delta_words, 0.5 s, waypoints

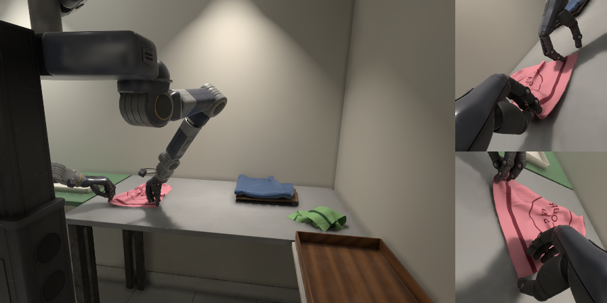R -318 454 1053, 0 100 0, -69 0 73, 40, tips 14 19 124, 21 74 125, 4 74 125, -13 75 122, -27 76 110. L -517 442 1055, 30 92 25, -71 39 -59, 0, tips 13 -54 118, 25 -50 123, 4 -59 126, -13 -51 122, -27 -53 109. Base. Camera 1259, 0 21 98, 100 -2 0

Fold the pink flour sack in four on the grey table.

R down 5 open 1t500500500i500500500m500500500r500500500l500500500 L right 0t506481488i495512494m501513494r500499500l500500500 B500500500
